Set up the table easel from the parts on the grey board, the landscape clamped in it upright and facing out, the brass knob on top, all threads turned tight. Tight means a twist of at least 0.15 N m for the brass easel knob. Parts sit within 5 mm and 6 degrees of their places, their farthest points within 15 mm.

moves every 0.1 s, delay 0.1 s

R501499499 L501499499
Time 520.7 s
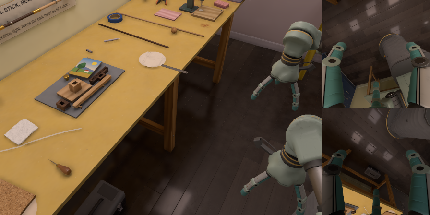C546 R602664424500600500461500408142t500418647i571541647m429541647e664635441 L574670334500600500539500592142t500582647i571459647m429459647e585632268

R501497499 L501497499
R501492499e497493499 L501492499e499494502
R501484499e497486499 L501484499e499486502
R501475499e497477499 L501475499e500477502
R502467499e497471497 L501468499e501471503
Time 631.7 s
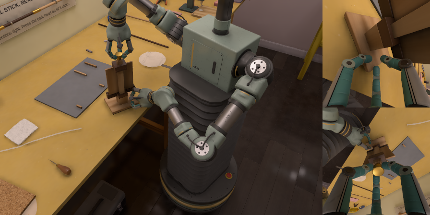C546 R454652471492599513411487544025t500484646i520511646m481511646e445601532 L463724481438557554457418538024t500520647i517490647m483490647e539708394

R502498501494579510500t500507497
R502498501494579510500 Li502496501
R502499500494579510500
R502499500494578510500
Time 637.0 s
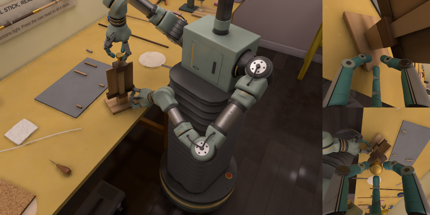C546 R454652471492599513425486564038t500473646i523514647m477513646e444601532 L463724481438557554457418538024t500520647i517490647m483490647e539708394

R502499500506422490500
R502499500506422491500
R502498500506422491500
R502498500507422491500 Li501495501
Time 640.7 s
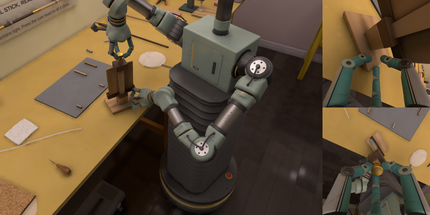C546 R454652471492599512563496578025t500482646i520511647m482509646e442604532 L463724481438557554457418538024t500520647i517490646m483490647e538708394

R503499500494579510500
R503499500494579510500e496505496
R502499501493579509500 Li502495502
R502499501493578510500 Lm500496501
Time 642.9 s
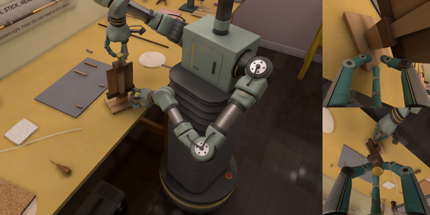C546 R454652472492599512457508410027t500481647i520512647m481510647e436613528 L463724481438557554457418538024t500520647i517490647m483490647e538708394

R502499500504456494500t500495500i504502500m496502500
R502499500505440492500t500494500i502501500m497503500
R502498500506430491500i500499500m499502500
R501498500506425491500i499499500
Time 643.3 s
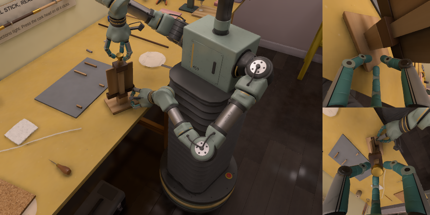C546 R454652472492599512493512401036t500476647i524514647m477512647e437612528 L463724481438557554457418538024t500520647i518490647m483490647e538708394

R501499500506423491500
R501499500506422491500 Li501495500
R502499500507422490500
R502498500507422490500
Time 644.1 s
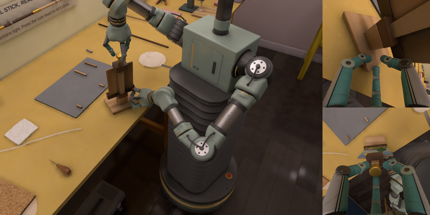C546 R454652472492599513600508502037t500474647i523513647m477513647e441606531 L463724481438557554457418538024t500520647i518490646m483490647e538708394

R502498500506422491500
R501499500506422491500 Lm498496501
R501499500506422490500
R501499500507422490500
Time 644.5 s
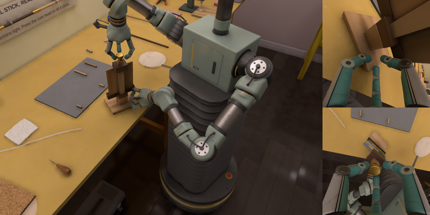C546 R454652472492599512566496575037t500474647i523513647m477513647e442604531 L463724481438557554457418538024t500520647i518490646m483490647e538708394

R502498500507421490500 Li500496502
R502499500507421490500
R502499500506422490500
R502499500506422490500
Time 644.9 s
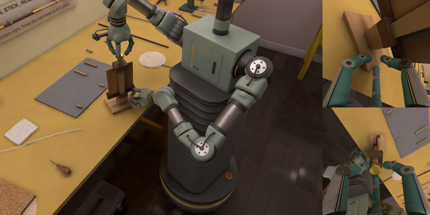C546 R454652472492599513488486598037t500474647i523513647m477513647e443603532 L463724481438557554457418538023t500520647i517490647m483490647e538708394

R501499500506422490500
R501499500506422490500
R501498500506422490500 Li502495501
R502498500506422490500
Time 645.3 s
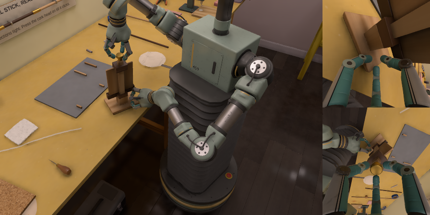C546 R454652472492599512418486556037t500474647i523513647m477513647e444602532 L463724481438557554457418538023t500520647i517490647m483490647e538708394

R502498500506422491500
R502499500506422491500
R502499500507421491500
R502499500507425491500
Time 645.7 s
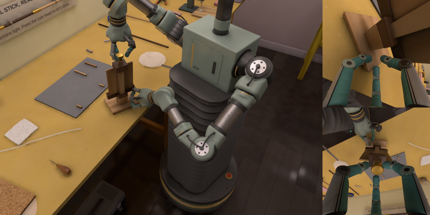C546 R454652472492599512403495477037t500474647i523513647m477513647e445601533 L463724481438557554457418538023t500520647i517490647m483490647e538708394

R502499500505444493500
hold
hold
hold
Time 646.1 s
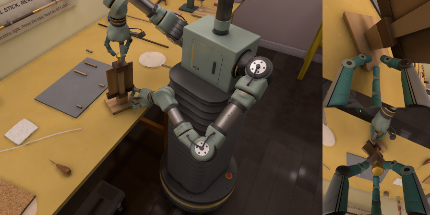C546 R454652472492599512437504422037t500474647i523513647m477513647e445600533 L463724481438557554457418538023t500520647i517490647m483490647e538708394

hold
Li502495501
Rt500504500i496498500m505498500
Rt500505500m505497500
R501499500500501500500t500505500i495498500m505497500
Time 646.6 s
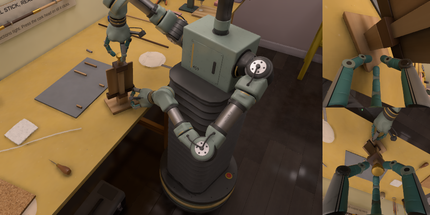C546 R454652472492599512441505420036t500474647i522513647m478513647e445600533 L463724481438557554457418538023t500520647i517490647m483490647e538708394

Rt500505500i499500500m505497500
R501499500500502500500t500505500m501500499
Rt500505500i500500499
R502499500500504501500t500501500i498499499m503499499
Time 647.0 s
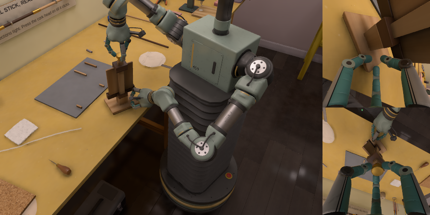C546 R454652472492599512440505420028t500481647i521512647m481511648e445600533 L463724481438557554457418538024t500520647i517490647m483490647e538708394

R502499500499512502500t500503498i493496497m508495497 Lm498496501
R502499500498524503500t500503498i491496497m510494497
R502499500496542506500t500504498m508494497
R501498500495559508500e499500498
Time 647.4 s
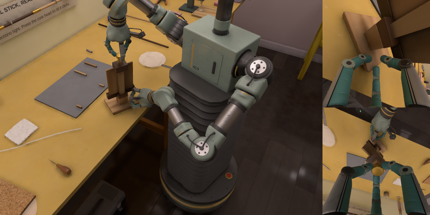C546 R454652472492599512432504427026t500482646i521511647m482511647e445600533 L463724481438557554457418538024t500520647i517490647m483490646e538708394

R501499500494571509500
R501499500494577509500
R501499500493579510500m508496496
R501498500493580510500t500505498i491497497m509495496
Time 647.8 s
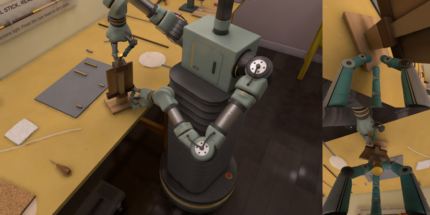C546 R454652472492599512401494485026t500482646i521511647m482510647e445601533 L463724481438557554457418538024t500520647i517490647m483490646e538708394

R501498500493580511500t500506498i490497497m510495496
R501499501493580510500t500506497i489497496
R502499501494580510500
R502499500494580510500m510494495 Li502496501
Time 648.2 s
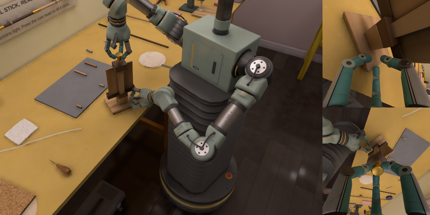C546 R454652471492599512425486564025t500482646i520511647m482510647e444602532 L463724481438557554457418538024t500520647i517490647m483490646e538708394

R501499500494581510500e498503497
R501499500493581510500
R502498501493580510500
R502498501493580510500 Li503495501
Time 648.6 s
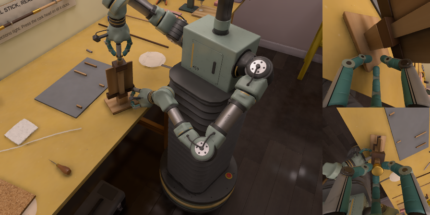C546 R454652471492599512501488599025t500482646i520511647m482510647e443603532 L463724481438557554457418538023t500520647i517490646m483490646e538708394

R502499501494580510500
R502499500494580510500 Lm498496502
R502499500494581510500
R502499500494581510500
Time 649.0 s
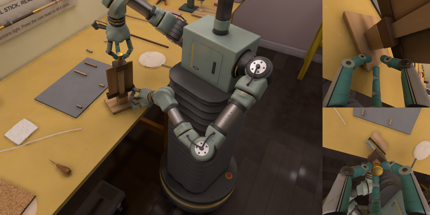C546 R453652472492599512576498565025t500481646i520510647m482509647e442605532 L463724481438557554457418538024t500520647i517490646m483490646e538708394

R502499501494581510500
R502499501494580510500m510496496 Li502495502
R502499500494580511500
R502499500494580510500
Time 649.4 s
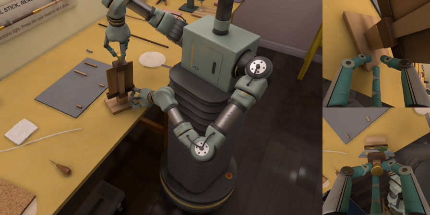C546 R453652472492599512598510485025t500481646i520510647m482509647e440607531 L463724481438557554457418538024t500520647i518490646m483490647e538708394

R502499500493580510500
R502499500493580510500
R502499500493580510500
R502499500494577510500
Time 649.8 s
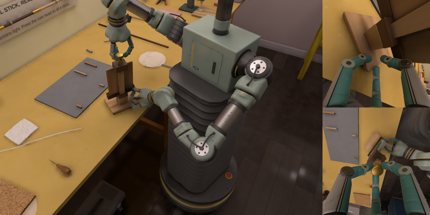C546 R453652472492599512553515416025t500481646i520510647m482509647e438610530 L463724481438557554457418538024t500520647i517490647m483490647e538708394

R502498500496557507500 Li502496502
R501499500498534504500
Ri488500496m508492496
Ri487502496m507490496 Lm497495501
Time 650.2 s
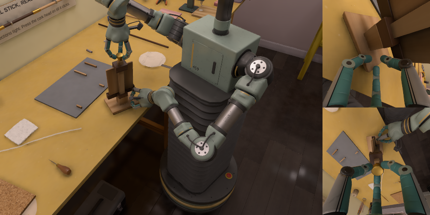C546 R453652472492599512488511401025t500482646i522508647m484513647e437612528 L463724481438557554457418538024t500520647i517490647m483490647e538708393

hold
Rm507488495
Rt500504499i490501498m506493497
Rt500501499i497500499m502497499 Li503496501
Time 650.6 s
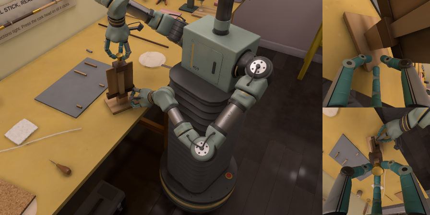C546 R453652472492599513484511402025t500482646i521508647m483513647e437613528 L463724481438557554457418538024t500520647i517490647m482490647e538708394

R502499500500498500500t500499500i501500500m500501500 Lm498496501
R502499500501488499500t500498500i502501500m498501500
R502499500502476497500t500497500i503502500m497502500
R502499500503460495500t500496500i503503500m496502500
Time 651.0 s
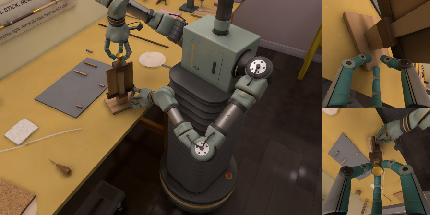C546 R453652472492599513489512401029t500480646i523509647m482514647e437612528 L463724481438557554457418538024t500520647i517490647m483490647e538708394

R502498500504449494500t500495500i502503500m495501499
R502498500504441493500i499502500m497499499
R502499500505438492500t500497501i498502500
R502499500505437492500
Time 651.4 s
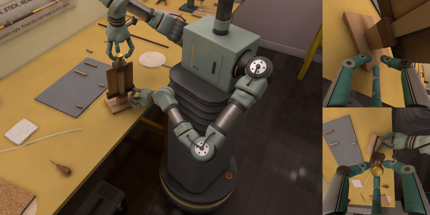C546 R453652472492599512541515410037t500475646i525512647m478514647e438611529 L463724481438557554457418538024t500520647i517490647m483490647e538708394

R501499500505439493500t500499500
R501498500504455495500m500499500
R501498500502473497500
hold
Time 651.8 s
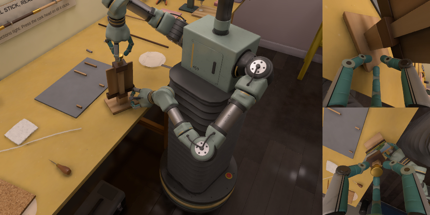C546 R453652472492599512585514449037t500474646i523513647m477514646e439608530 L463724481438557554457418538024t500520647i517490647m483490647e538708394

R502499500
hold
hold
Rt500503500i496498500m503498500
R502499500500501500500t500504500i495498500m504498500
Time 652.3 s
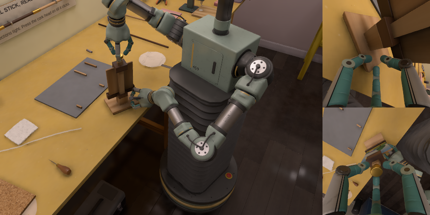C546 R453652472492599512588513455037t500474646i523513647m477513646e439608530 L463724481438557554457418538024t500520647i517490647m483490647e538708394

R502499500500502500500t500504500i495498500m504498500
Rt500504500i495498500m499500500
R501499500500502501500t500504501i495497500 Lm498495501
R501499500500503501500t500504501i495497500
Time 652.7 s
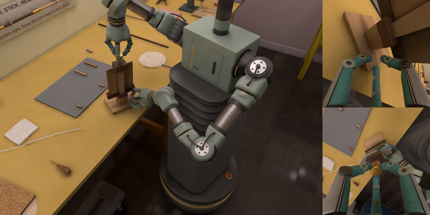C546 R453652472492599512588513453028t500479646i518511647m479512647e439608530 L463724481438557554457418538024t500520647i517490647m483490647e538708394

R501499500499509502500t500504498i493496496m508496497
R501499500499515502500t500514492i480488487m522488489
R502499500498521503500t500524485i469482476m533481479
R502499500498522503500t500521488i472485480m527483483 Lm499496502
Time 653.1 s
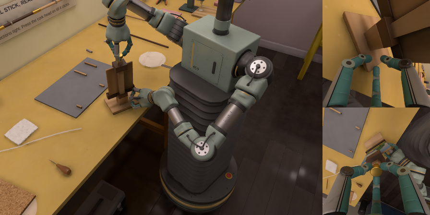C546 R453652472492599512582514445024t500481646i517508646m481512646e439608530 L463724481438557554457418538024t500520647i517490647m482490646e538708394

R502498500499517502500t500523486i468485477m529481480
Rt500526484i464485473m531478476
Rt500528482i461484469m533476473
Rm532475473
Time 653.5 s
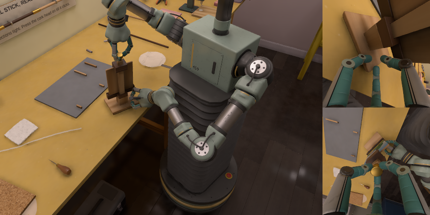C546 R453653472492599513572515432023t500482645i518506646m484513645e439609530 L463724481438557554457418538024t500520647i518490647m483490647e538708394

Ri460485469
Rm531474473 Li502496501
R502498500500503501500 Lm498496501
R502498500499512502500
R502498500498521503500i459487469m531473473
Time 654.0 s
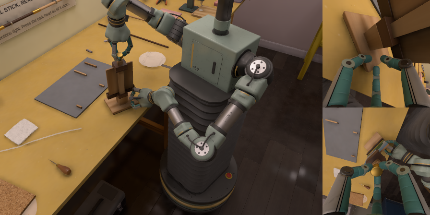C546 R453653472492599513571515431023t500482645i518506646m484513645e439609530 L463724481438557554457418538024t500520647i518490647m483490647e538708394

R502498501498521503500
hold
Li501496501
Rt501528482i459487468m529471473
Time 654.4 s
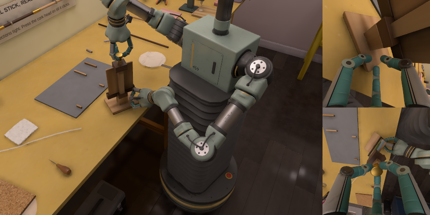C546 R453653472492599512557515419023t500482645i518506646m484513645e438610530 L463724481438557554457418538024t500520647i518490647m483490647e538708394

hold
Rt501528483i458488469
R502498500500502500500t501528482
R502498500500508501500t501528482i458489468m528470472 Lm498495501
R502498500499513502500t501528482
